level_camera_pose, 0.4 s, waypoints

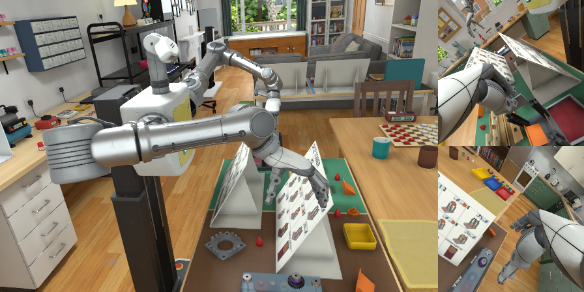R 143 439 651, 0 100 0, 100 0 -8, 104, tips 9 -10 133, 25 112 135, 6 113 135, -11 113 131. L 192 561 1404, -3 100 -8, 17 9 98, 0, tips 17 -42 134, 26 -58 136, 7 -57 135, -11 -47 60. Base. Camera 769, -3 40 91, 100 8 0
R536610413500600500600500492104t500500500i500500500m500500500r500500500 L548640601497600492517509598000t500500500i500500500m500500500r500500500 B500500500

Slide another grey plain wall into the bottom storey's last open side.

L548660601498600491517509598000t499488496i498506498m500505498
